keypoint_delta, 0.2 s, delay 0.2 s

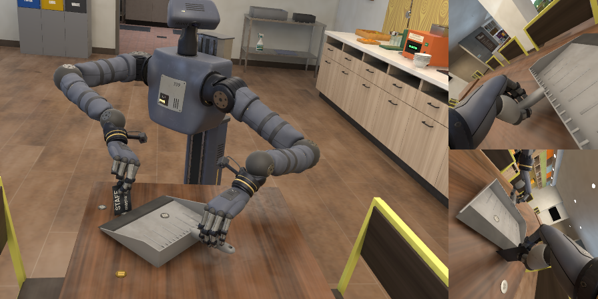R -215 594 1044, -8 86 -51, 67 -33 -66, 0, tips 16 39 123, 24 49 125, 6 50 124, -10 43 56, -22 42 51. L 33 611 880, -15 96 -24, 64 28 72, 18, tips 15 -28 125, 21 -62 125, 4 -61 126, -12 -61 121, -27 -58 109. Camera 661, 4 39 92, 99 -11 0

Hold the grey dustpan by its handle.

R499500499t507530484i495484492m499485490r500499500l501500500 L498502501493497490511505511t502489497i500507498m500504498r499501499l500500500
